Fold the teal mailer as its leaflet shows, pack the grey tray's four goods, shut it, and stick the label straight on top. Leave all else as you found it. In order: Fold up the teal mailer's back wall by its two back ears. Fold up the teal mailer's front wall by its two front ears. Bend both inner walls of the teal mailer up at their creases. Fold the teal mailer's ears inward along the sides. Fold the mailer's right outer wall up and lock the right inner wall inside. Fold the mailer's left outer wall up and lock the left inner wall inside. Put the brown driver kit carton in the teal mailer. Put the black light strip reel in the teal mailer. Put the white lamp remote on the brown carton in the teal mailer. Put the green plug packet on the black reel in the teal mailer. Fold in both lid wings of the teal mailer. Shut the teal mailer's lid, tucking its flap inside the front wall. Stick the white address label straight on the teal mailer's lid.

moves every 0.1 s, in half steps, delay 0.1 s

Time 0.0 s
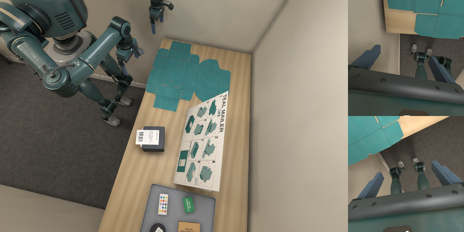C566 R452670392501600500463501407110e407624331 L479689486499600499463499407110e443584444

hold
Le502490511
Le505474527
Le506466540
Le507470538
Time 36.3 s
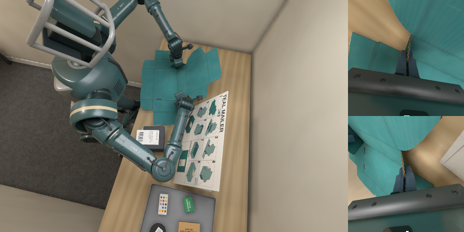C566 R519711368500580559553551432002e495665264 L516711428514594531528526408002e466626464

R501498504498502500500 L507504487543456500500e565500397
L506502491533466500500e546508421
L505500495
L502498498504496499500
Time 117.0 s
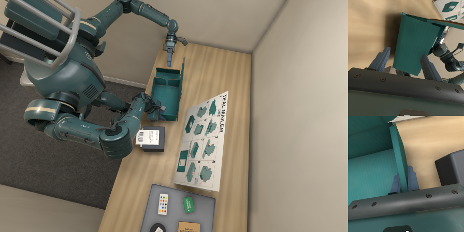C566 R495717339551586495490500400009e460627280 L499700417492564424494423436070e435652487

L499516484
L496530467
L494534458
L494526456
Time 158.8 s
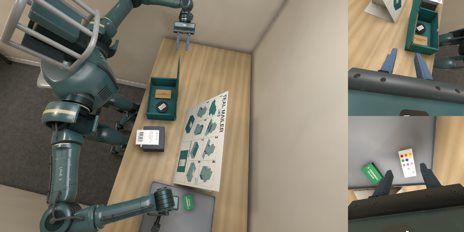C566 R496706232499599487400500508062e423647227 L517671422494565424400499508040e449642486

R498550502500502500500
R500544502
R500540502
R500524500
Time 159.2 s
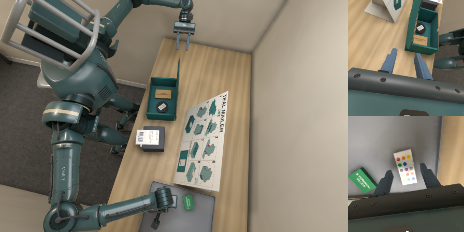C566 R496717233498599487400500510062e424649227 L517671422494565424400499508040e449642486

hold
hold
R500500500500500500476
hold
hold
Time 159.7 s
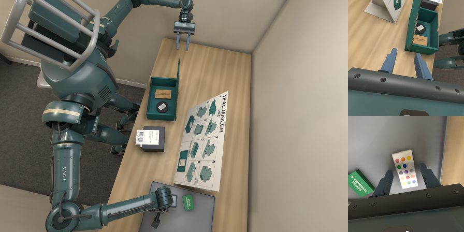C566 R496720233499599487400500510057e424650227 L517671422494565424400499508040e449642486

hold
hold
R500500500500500500497
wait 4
R501460504
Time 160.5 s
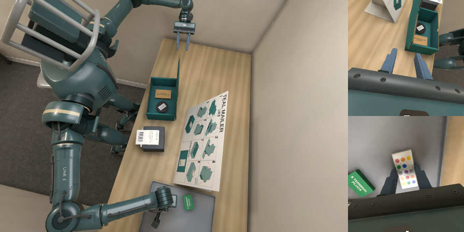C566 R496720233499599487400500510039e424650227 L517671422494565424400499508040e449642486

R501426516500496500500
R501424555504488499500
R502446594506480499500e511482504
R502458615506472499500e523478507
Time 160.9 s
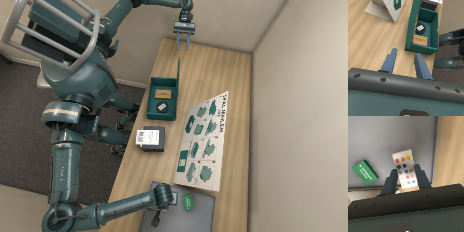C566 R496709238500599488400500506039e423648227 L517671422494565424400499508040e449642486

R501462620506468499500
R498466622506464499500
R496468624507460497500
R496472626507456497500e547474520
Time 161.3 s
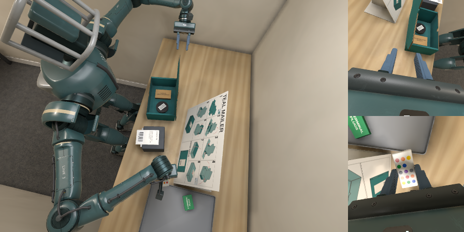C566 R496700263503600492402501483039e430644229 L517671421494565424400499508040e449642486

R494478623505454497500
R494482623503452496500
R496486626501450496500
R496492626501452496500e579474554
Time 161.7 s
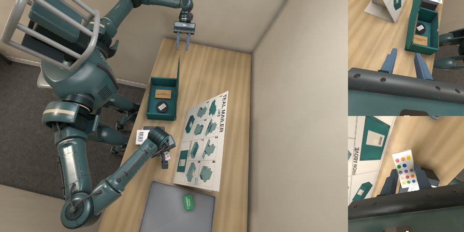C566 R494695290508600496413505451039e441639235 L517671422494565424400499508040e449642485

R495496627501452496500e581472565
R496498626498454498500e583476576
R496500626498456498500e581482585
R496504624498458498500e575484594
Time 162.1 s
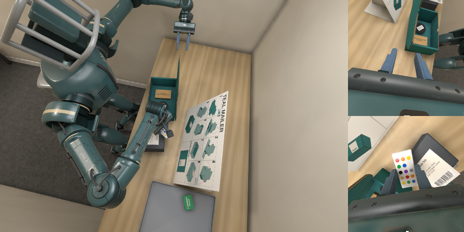C566 R493694317511599498436505423039e459633248 L517671421494565425400499508040e449642486

R498504624498458498500e568486601
R498504624496462497500
R498504626496462499500
R500504624498464500500
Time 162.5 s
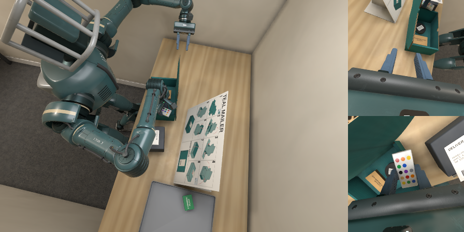C566 R492695344513599499462504408039e474630271 L517671421494565425400499508040e449642485

R500506624498466500500
R500506624496466497500e521502620
R501506616496470497500e510502612
R502504572498482500500
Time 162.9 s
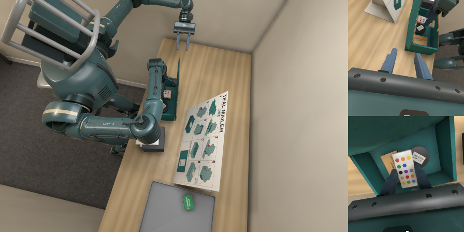C566 R492696371513599499488501401039e482632297 L517671421494565425400499508040e449642485

hold
R502498498
R500498498502500498500
hold
